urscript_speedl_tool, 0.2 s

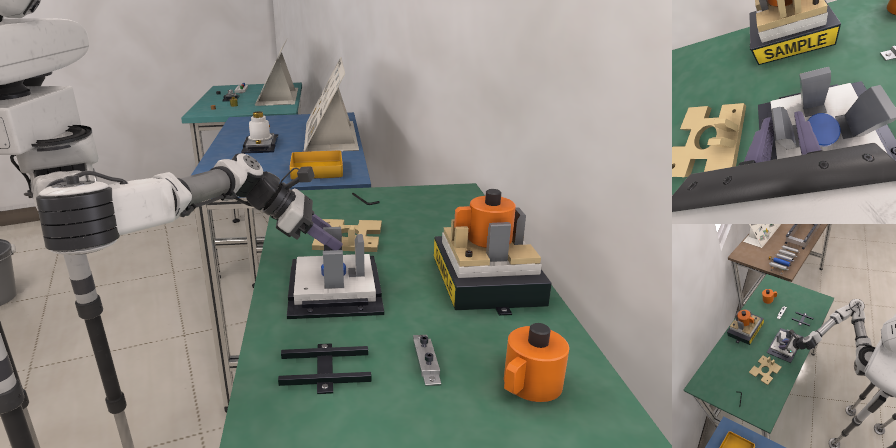R -19 482 1003, 77 64 2, 2 1 -100, 30. Base. Camera 559, -1 41 91, 100 4 0

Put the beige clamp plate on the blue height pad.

speedl(in_tool([0.050, 0.002, -0.095, 0.06, -0.04, -0.07]), a=5)
rq_move(185)
set_base([0.000, 0.000, 0.00])
